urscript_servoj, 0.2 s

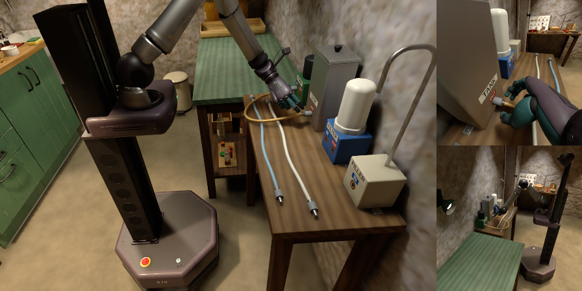R joints -22 51 6 96 99 -56 10, 621 90 878, 63 -2 -78, 1 -100 3, 35, tips 15 22 124, 24 72 125, 6 72 125, -10 41 65, -22 39 60. Torso joints 681. Base. Camera 333 -790 1402, -3 78 -62, 100 -2 -7
servoj([-0.3782, 0.8843, 0.1045, 1.6749, 1.7283, -0.9789, 0.1832])
rq_move(162)
set_thumb([0.015, 0.022, 0.124])
set_index([0.024, 0.072, 0.125])
set_middle([0.006, 0.072, 0.125])
set_ring([-0.010, 0.041, 0.065])
set_little([-0.022, 0.039, 0.060])
set_torso([0.681])
set_base([0.000, 0.000, 0.0000])

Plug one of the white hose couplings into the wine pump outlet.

servoj([-0.3979, 0.8059, 0.0672, 1.8446, 1.4976, -0.8512, 0.2677])
set_thumb([0.016, 0.022, 0.124])
set_ring([-0.010, 0.040, 0.066])
set_little([-0.021, 0.039, 0.059])
